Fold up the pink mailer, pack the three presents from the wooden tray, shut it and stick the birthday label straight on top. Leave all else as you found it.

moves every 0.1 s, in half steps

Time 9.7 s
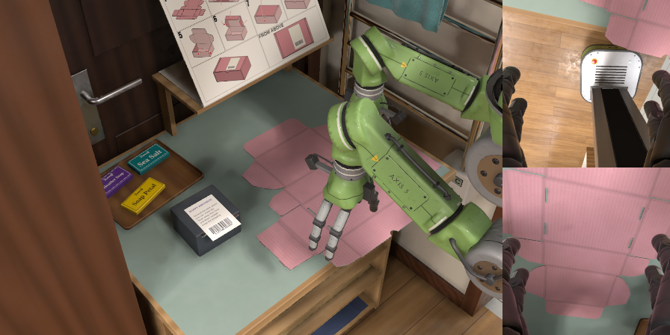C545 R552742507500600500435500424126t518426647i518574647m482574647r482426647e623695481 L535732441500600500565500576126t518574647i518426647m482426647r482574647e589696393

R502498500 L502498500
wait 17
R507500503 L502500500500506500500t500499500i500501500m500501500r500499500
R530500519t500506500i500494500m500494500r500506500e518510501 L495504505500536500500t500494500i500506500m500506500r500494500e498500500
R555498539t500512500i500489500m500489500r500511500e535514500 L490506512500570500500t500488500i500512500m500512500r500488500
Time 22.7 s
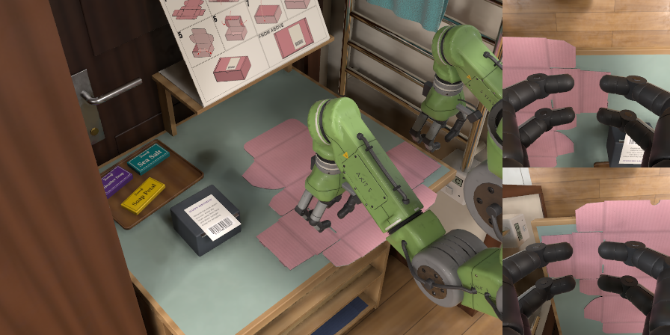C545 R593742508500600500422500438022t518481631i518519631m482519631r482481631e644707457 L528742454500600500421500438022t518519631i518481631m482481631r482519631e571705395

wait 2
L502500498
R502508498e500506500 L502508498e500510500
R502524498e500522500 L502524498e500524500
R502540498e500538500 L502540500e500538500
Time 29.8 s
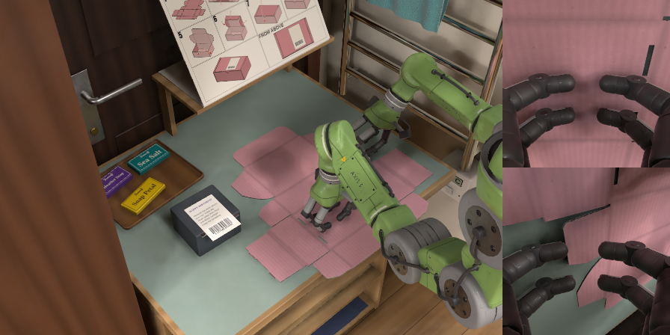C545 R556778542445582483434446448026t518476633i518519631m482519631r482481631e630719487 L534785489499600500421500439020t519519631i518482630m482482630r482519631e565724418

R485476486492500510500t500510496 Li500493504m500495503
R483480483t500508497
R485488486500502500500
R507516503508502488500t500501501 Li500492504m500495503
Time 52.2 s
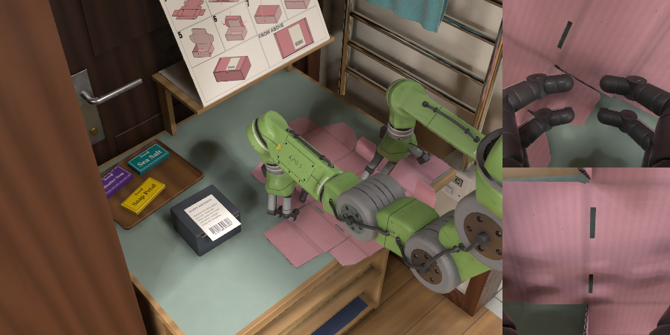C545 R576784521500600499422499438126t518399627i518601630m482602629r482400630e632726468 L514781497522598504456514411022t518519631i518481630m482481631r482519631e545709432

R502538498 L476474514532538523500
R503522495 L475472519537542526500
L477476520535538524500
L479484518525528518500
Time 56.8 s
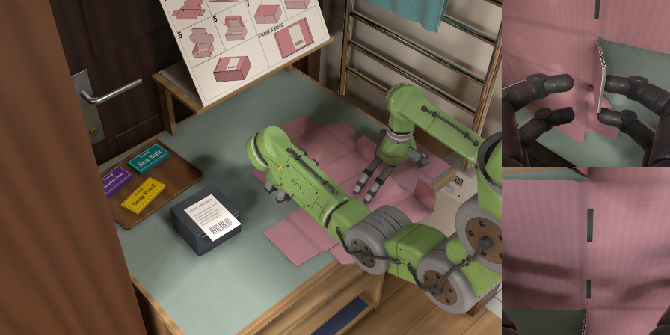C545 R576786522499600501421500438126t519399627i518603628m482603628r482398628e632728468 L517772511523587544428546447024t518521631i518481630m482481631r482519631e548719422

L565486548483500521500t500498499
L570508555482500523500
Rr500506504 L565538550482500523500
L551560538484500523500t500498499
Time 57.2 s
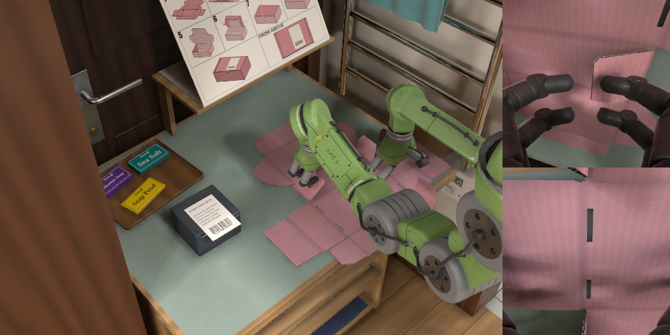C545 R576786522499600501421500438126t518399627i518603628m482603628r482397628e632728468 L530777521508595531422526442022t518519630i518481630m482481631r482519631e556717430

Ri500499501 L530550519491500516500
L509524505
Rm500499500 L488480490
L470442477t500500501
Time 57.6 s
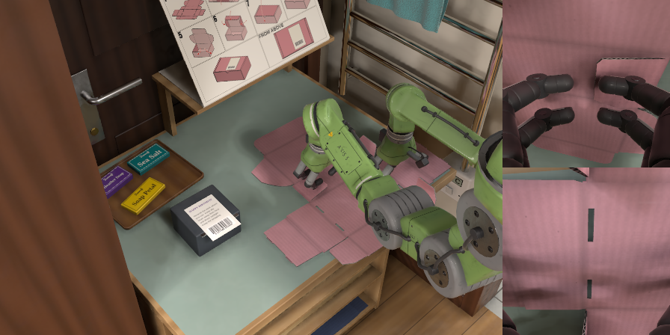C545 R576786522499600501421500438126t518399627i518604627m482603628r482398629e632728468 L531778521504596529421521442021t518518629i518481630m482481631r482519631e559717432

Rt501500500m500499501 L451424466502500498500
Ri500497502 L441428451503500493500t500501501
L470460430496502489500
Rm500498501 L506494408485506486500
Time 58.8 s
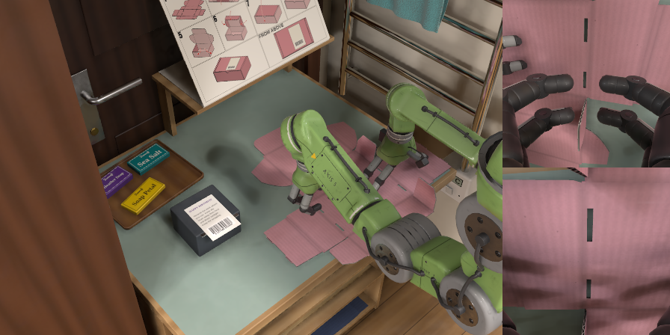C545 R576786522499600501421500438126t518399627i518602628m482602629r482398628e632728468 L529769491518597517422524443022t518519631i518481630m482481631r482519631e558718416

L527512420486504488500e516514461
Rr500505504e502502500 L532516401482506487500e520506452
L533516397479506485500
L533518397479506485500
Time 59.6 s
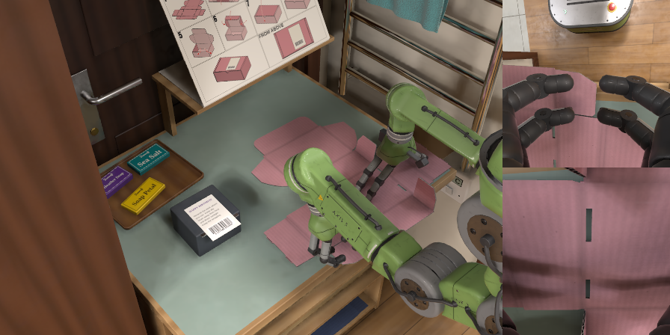C545 R576786521499600501421499438126t518398627i518602629m482602629r482397628e632727468 L539774457533594495422525442022t518519631i518481630m482481631r482519631e566719400

Rt501501500m500501499
Rr500507505 L500500500
Rt501502501
Ri500499501r500508505 L502510502
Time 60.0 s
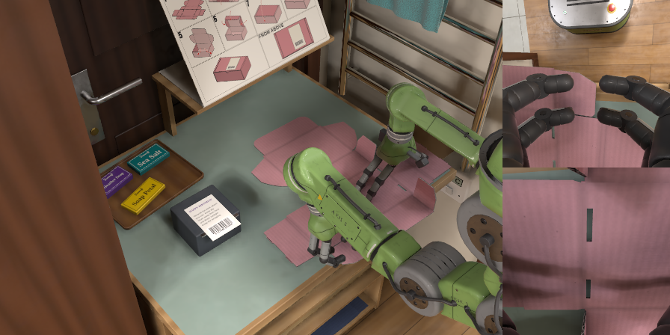C545 R576786522499600501421500438126t519399627i518602629m482602629r482397628e632727468 L539774457533594495422525442022t518519631i518481630m482481631r482519631e566719400

Rr500507505 L503532504500502500500
L501544504
Ri500497502 L501540504
L503528504
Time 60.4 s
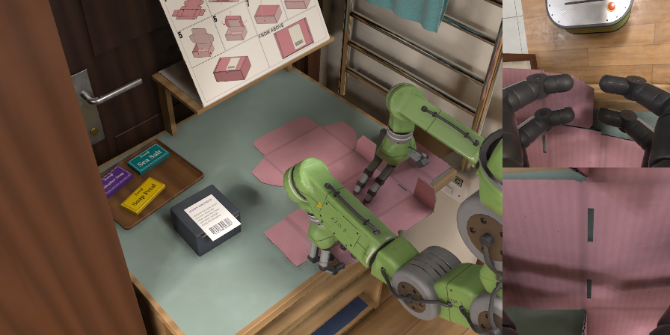C545 R576786522499600501421500438126t519399627i518603628m482603628r482398629e632727468 L540782458534594494422525443022t518519631i518481630m482481631r482519631e566722401

Rt500501500 L505514503500500502500
Ri500497502 L507506503
L509504505
Rt499500500 L511502506
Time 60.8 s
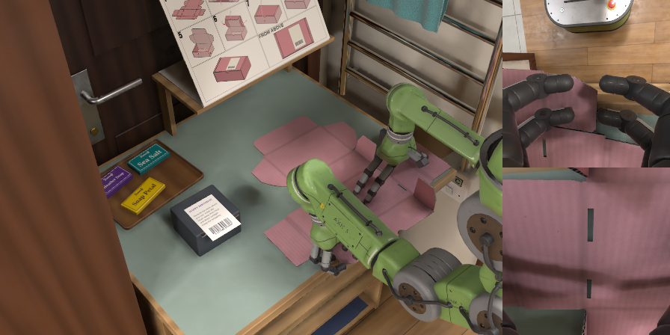C545 R576786522499600501421500438126t519400627i518603628m482603628r482398629e632727468 L541783459533594494421524443022t518519631i518481630m482481631r482519630e566723401

L511502506
L507502507
Rt500499500 L507502505
Ri500497502 L505500503503500493500
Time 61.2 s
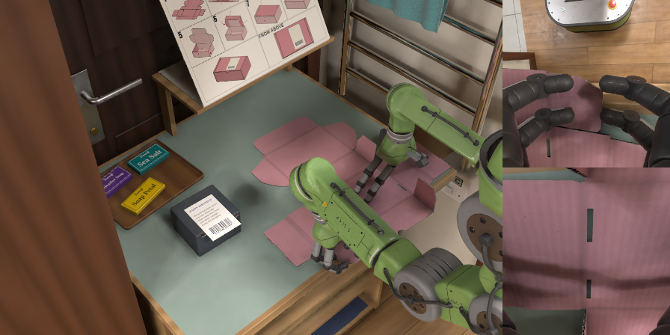C545 R576786522499600501421500438126t518399627i518603628m482603628r482398628e632727468 L542783460533594495422524443022t518519631i518481630m482481631r482522631e567723401

Rr500506504 L504496501513500480500r500496500
L502490502520500472500
L502486502521500470500r500494500
Ri500497502 L502482502520502472500r500492499
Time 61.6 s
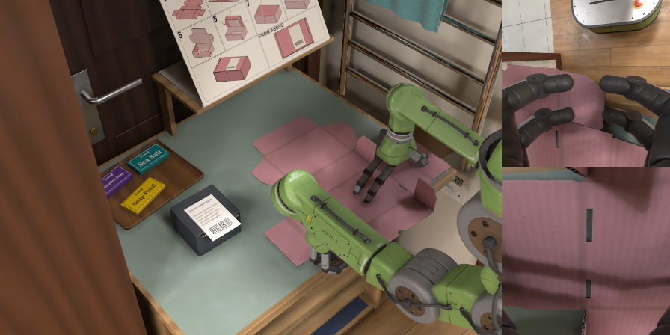C545 R576786522499600501421500438126t518398627i518602628m482602628r482398628e632727468 L542780460550587507428545447022t518519631i518481630m482481631r482525633e564723400

L505478503518502475500r500491498
L507476507515500479500r500489496
Rt501501500 L512474510510500486500r500488496
Rt501501501i500497502 L516474511505502493500r500487496
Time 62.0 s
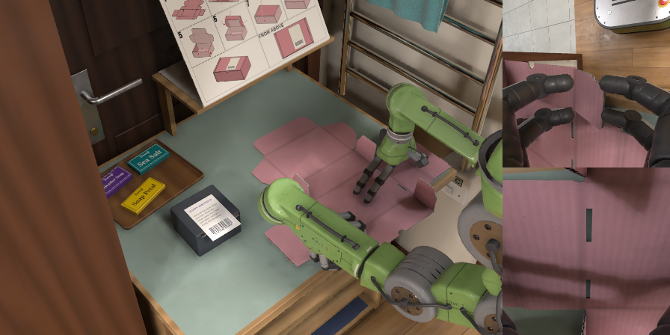C545 R576786521499600501421500438126t518399627i518602629m482602629r482398628e632727468 L543775460559579514434557451022t518519631i518481630m482481631r482522630e562720399

L518478513r500487497
L507496507496502503500
Rt500501501 L484528489488502514500
L475548482482502523500r500500502
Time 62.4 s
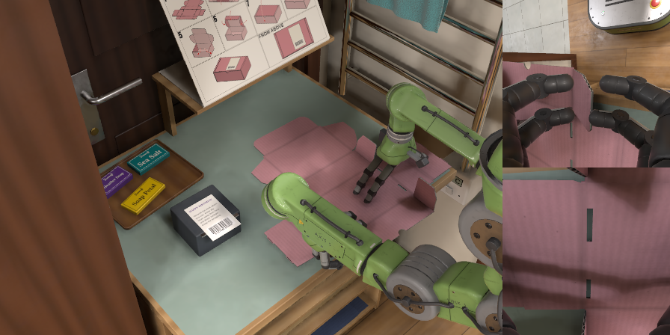C545 R576786522499600501421500438126t519399627i518602629m482602629r482398628e632727468 L542775460555582511432553450022t518519631i518481630m482481631r482511627e563720399

L488548492480502526500r500503503
L505532505487500520500r500506502
L518514513495500509500r500507502
L521496515503500495500r500507502
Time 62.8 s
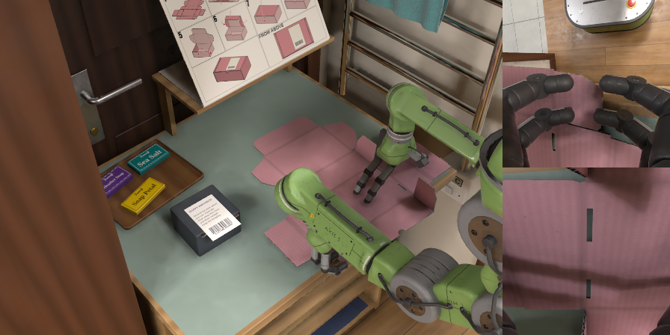C545 R576786522499600501421500438126t519399627i518602629m482602629r482398628e632727468 L542782460544590503425539446022t518519631i518481630m482481631r482516630e565723400

Rt500502501i500498502 L518484511511500482500r500506502
L517470513513500480500
Rt500502500 L521460517508500488500r500501500
L533456525500500500500r500499499
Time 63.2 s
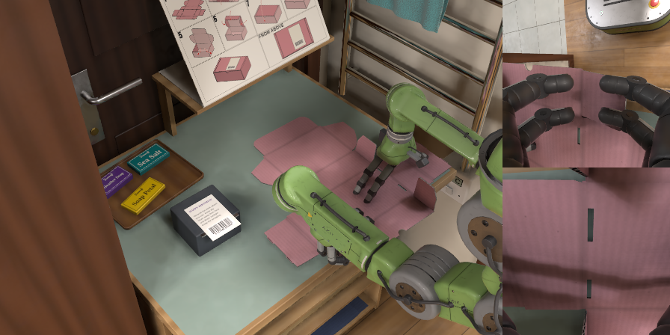C545 R576786522499600501421500438126t519400627i518603628m482603628r482398629e632727468 L546776463553584509430550449022t518519631i518481630m482481631r482521631e564720400

Ri500496503 L546462533492500510500
Rr500505504 L558476543487500517500
Rt500499500m500499501 L568498551484500523500r500499500
Ri500496503 L568524551482500525500
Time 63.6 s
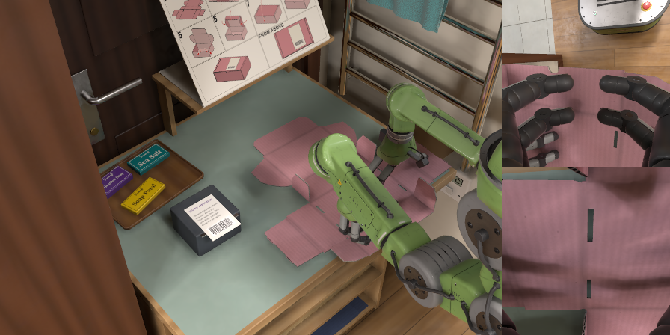C545 R576786522499600501421500438126t518400627i518603628m482603628r482398628e632727468 L560772472540592499424533444022t518519631i518481630m482481631r482519630e568718403

Rt500499500 L558550543484500523500
Ri500496503 L539554528489500518500
L518538513495500509500e506520513
L498502498e500510500
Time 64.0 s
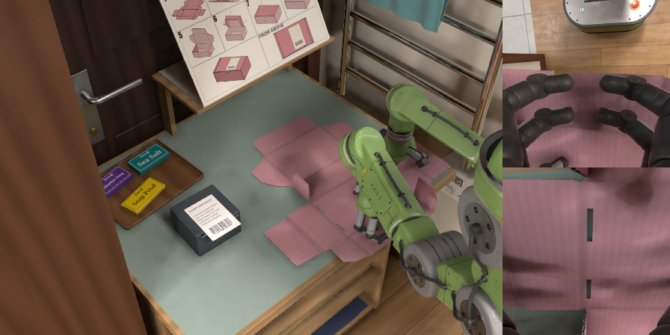C545 R576786522499600501421500438126t518399627i518603628m482603628r482397628e632728468 L566782477530595492421520443022t518519631i518481630m482481631r482519631e571721409

Rm500498501 L479458483
Ri500496503 L461428472
L444424459501500496500
Ri500496503m500499501 L441442464504500499500t500499499i500502499m500502499r500498499
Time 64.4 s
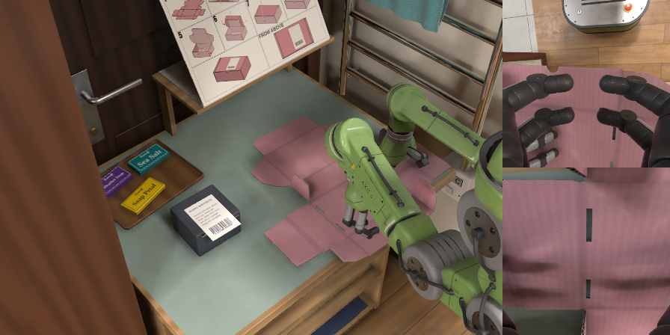C545 R576786522499600501421500438126t518399627i518602629m482602629r482397628e632728468 L557767471531595495421523443022t518519631i518481630m482481631r482519630e570716405

L455474487504498513500t500497499i500505498m500505498r500495498
Rr500507505 L469498507502498524500t500499500i500501500m500502500r500499500
Rm500499501 L474506515503498530500m500499501
Rt500499500 L478504514502498526500m500498501
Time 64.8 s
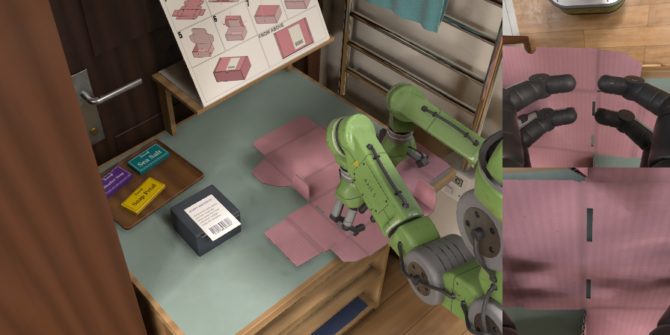C545 R576786522499600501421500438126t518399627i518602628m482603628r482397628e632728468 L550766472515599498419511442019t518518630i518483630m482483630r482517630e570717404

hold
L496500503501500504500
Rt500501500
hold
Rr500507505
hold
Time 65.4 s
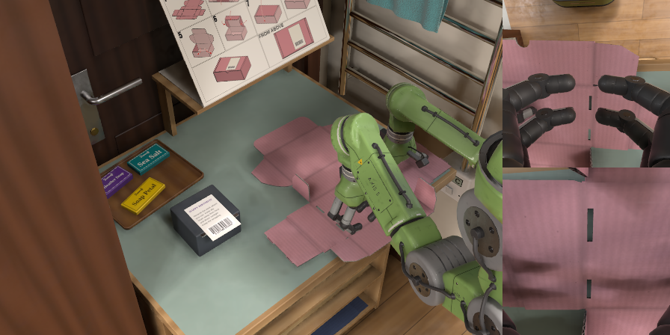C545 R576786522499600501421500438126t518399627i518603628m482603628r482398628e632728468 L549766472511599498419508442019t518518631i518482630m482482631r482517630e571718404

Rm500498502 L500502500
hold
Rm500497502
Rr500506505
hold
L498500502500500502500
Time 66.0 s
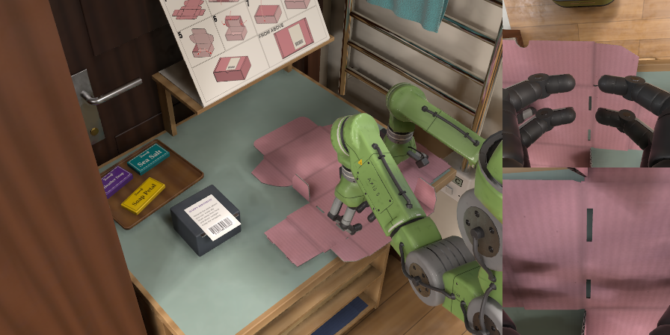C545 R576786522499600501421500438126t518399627i518602628m482602629r482397628e632728468 L549767472511599498419508442019t518518631i518482630m482482631r482517630e571718404

L491502506502498512500
L482504511504498522500
L486504511503500518500
Rr500508506
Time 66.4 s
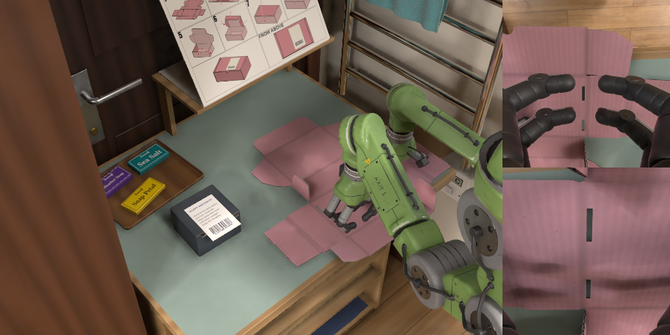C545 R576786522499600501421500438126t518399627i518602629m482602629r482397628e632728468 L545767474501600500419500441019t518518631i518482630m482482631r482517630e572720404

hold
hold
Rm500499501 L490508479498500488500t500501500i500499500m500499500r500502500
L483518458496500474500
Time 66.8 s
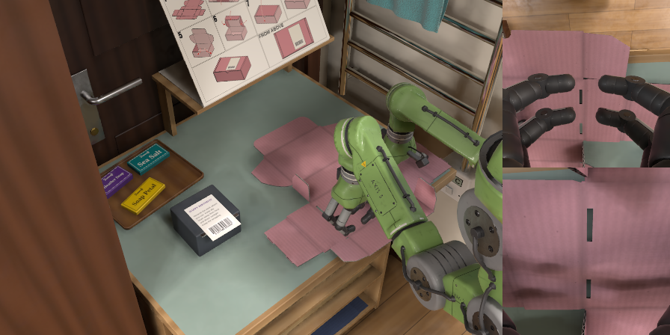C545 R576786522499600501421500438126t518399627i518602628m482602628r482397628e632728468 L544768471506600499419504441020t518518631i518482630m482482631r482518630e571720403

L479522451495502468500r500501500
L479522451495502470500
L481522450495502470500
L484524454495502472500
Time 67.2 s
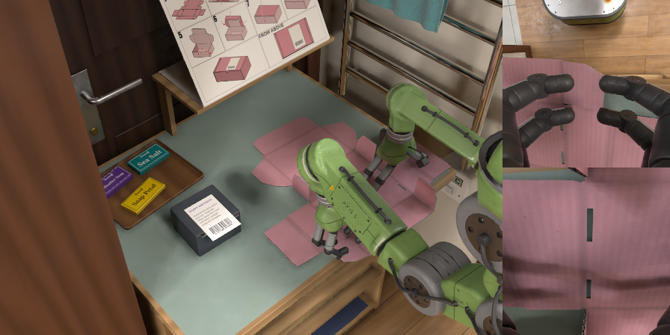C545 R576786522499600501421500438126t518399627i518602628m482603628r482397628e632728468 L541773460528596496421521442021t518519631i518481630m482481631r482519630e568719401

L489534473497502482500
Rm500498502r500508506 L496546490
Rt499500500 L502544500
L502534502
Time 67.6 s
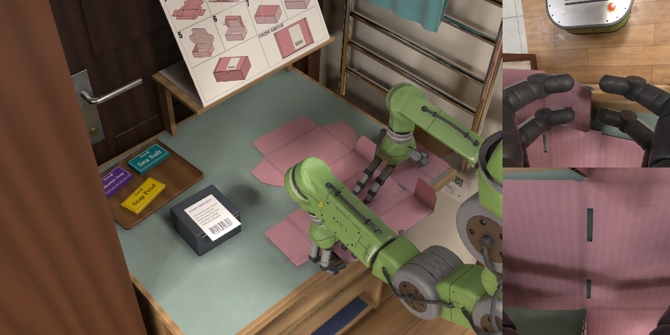C545 R576786522499600501421500438126t518399627i518602628m482603628r482398628e632728468 L540782458534594494422524443021t518519631i518481630m482481631r482519630e566722401

Rm500497502 L503520504
L505510505
L509504507e502508500
Re502500498 L511504506r500501501e504510499
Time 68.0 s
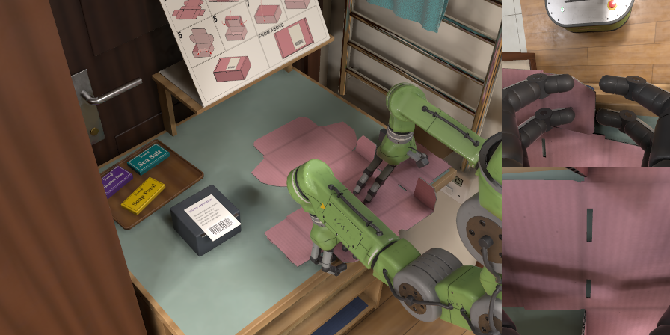C545 R576786522499600501421500438126t518399627i518602628m482602629r482397628e632728468 L541784459533594495422524442021t518519631i518481630m482481630r482518629e566723401

Rt500501500 L511502506
L509502507r500501502
L507502505
Rt501500500 L507502503501500496500r500499502
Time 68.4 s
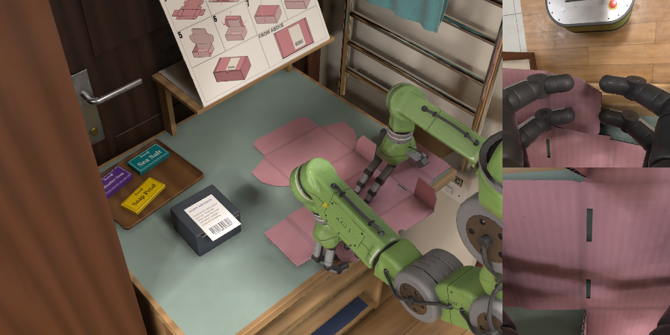C545 R576786522499600501421500438126t518400627i518602629m482602629r482397628e632727468 L542783460533594495422524442021t518519631i518481630m482481630r482521630e567724401

L504498501508500486500
L504494501516500475500
L502488502521500470500r500497501
L502484502522500472500r500496500
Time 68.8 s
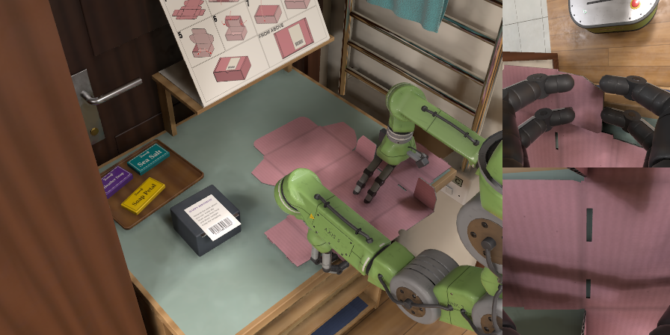C545 R576786522499600501422500438126t519399627i518602629m482602629r482397628e632727468 L542781460548588506428543446021t518519631i518481630m482481630r482523632e565723400

Rm500499501 L504482501520502474500r500494499
L507478503516502477500r500493498
L509476507511500484500r500492498
Rt500499500 L514474508507500491500
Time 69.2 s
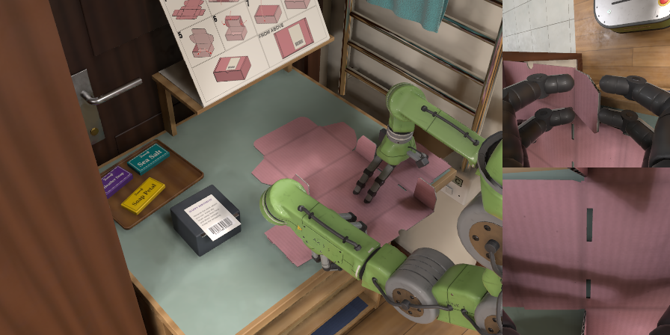C545 R576786522499600501422500438126t519399627i518602628m482603628r482397628e632727468 L543776460558580514434557451021t518519631i518481630m482481630r482520631e563721399

L516476509r500494499
L510484508498502500500r500497500
L488512492490502510500
L470540477481500521500r500499500
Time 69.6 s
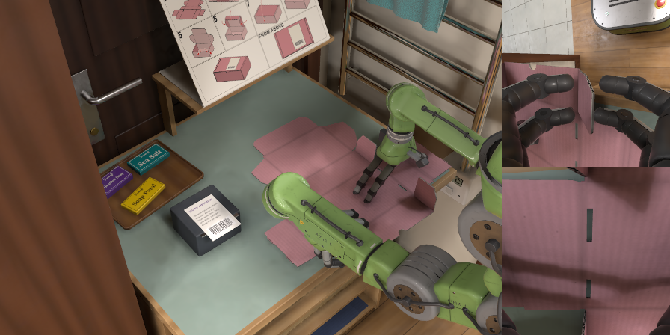C545 R576786522499600501421500438126t519398627i518602628m482603628r482397628e632727468 L543776460556582510432553449021t518519631i518481630m482481630r482515631e563720399

Rt500501501m500498502 L479546483480500526500r500501500
L498538500484500523500r500503500
Rr500509507 L514522512492500514500
Rt500501501 L521504515500500502500r500503500
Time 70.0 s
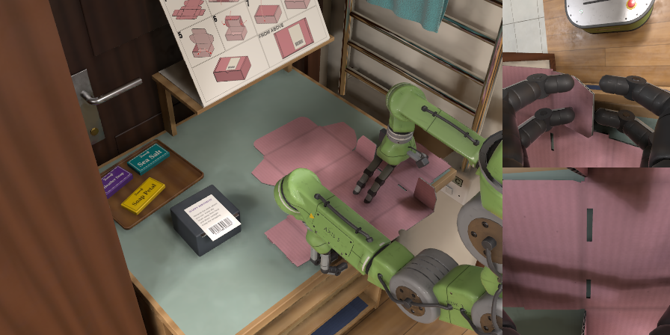C545 R576786522499600501421500438126t518398627i518602628m482603628r482397628e632727468 L542782460544590503426538445021t518519631i518481630m482481630r482517630e565723400

Rt500502501 L520492513510500488500r500503501
L518478511515500479500
Rm500497502 L521464515511500484500
L528456522503500493500
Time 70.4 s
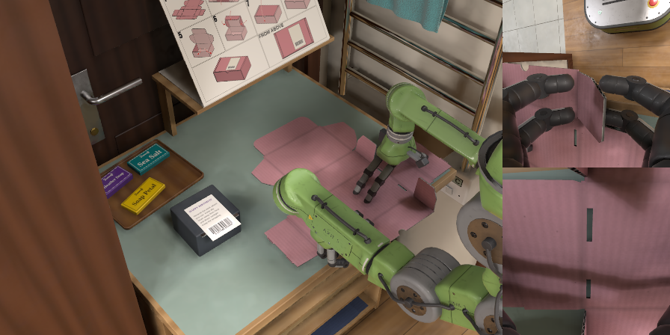C545 R576786522499600501422500438126t518399627i518602628m482603628r482397628e632727468 L546778462552585509430549448021t518519631i518481630m482481630r482520631e565722399

L542458531495500505500r500499500
L553468539488500514500
L565488548483500521500r500498499
Re502502498 L570512553482500523500r500497499e520508531
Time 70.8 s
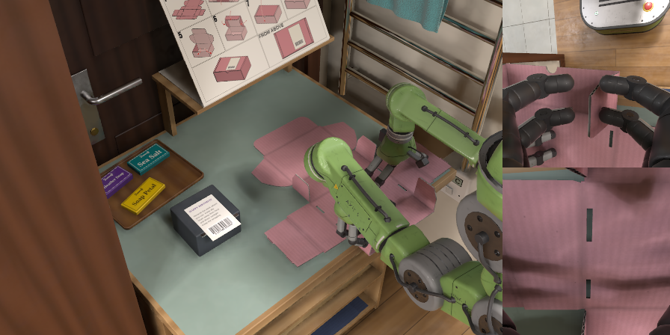C545 R576786522499600501422500438126t518399627i518602629m482602629r482397628e632727468 L556772470544590502426538445021t518519631i518481630m482481630r482521631e568718402

L563540548484500523500
Rm500498501 L547558537485500521500r500497499
L526546520492500514500
L505520505499500504500
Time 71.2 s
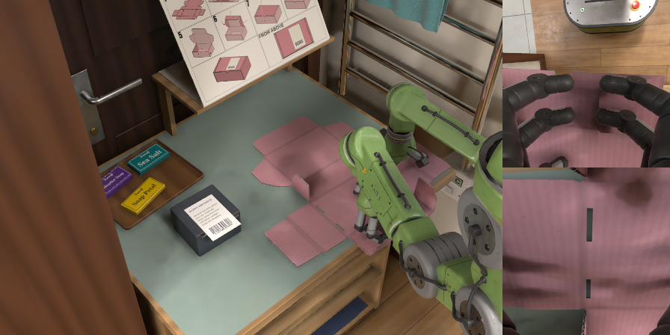C545 R576786522499600501422500438126t519399627i518602629m482602629r482397628e632727468 L567781477530595492421520442021t518519631i518481630m482481630r482518630e571722409

L486476488
Rm500499501r500510507 L474444478r500501501
L479452485
Ri500497503 Lr500501501
